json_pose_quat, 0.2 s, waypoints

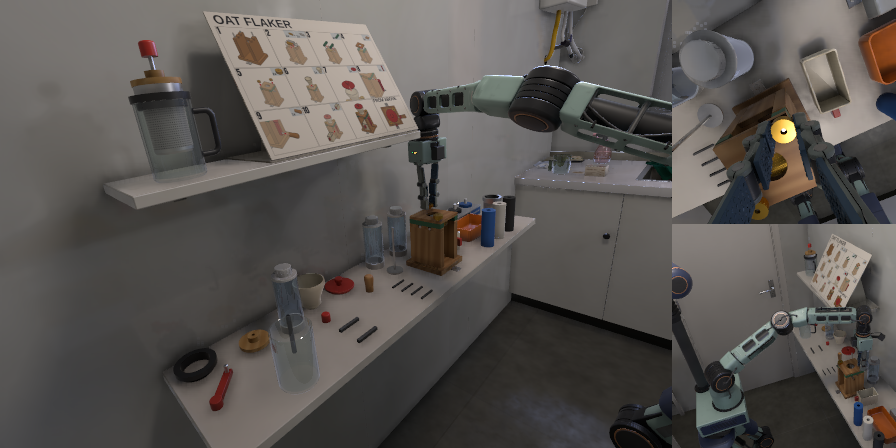R 682 -59 181, -1 0 -100, -21 -98 0, 23. Base. Camera 136 790 480, 71 -62 -33, -68 -73 -11
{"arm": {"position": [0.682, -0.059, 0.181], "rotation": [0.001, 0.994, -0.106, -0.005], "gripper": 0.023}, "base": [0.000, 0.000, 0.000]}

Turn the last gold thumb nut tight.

{"arm": {"gripper": 0.034}}
